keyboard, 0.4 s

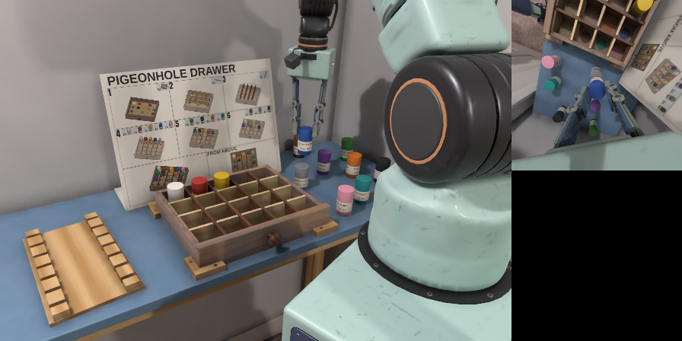R 127 326 905, 0 100 0, -93 0 37, 34. Camera 489, 1 44 90, 100 -2 0

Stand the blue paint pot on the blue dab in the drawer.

> a105 f3 s34 x33
